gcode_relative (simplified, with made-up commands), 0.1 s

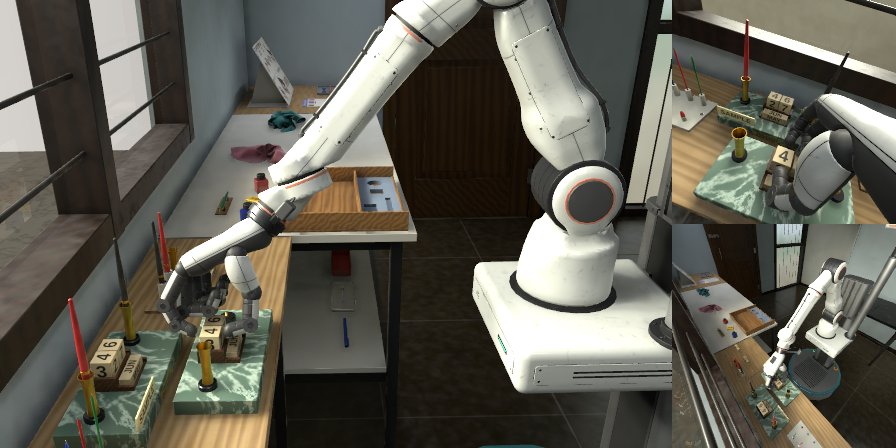R 640 92 59, 4 37 -93, 100 -2 4, 23, tips 24 36 155, 24 97 157, 9 62 104, -14 58 92, -30 56 83. Base. Camera 458 903 592, -2 -92 -39, -100 2 -1

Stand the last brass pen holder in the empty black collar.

G91 G1 X-0.1 Y0.0 Z7.7 A0.0 B0.0 C0.0 S22.5
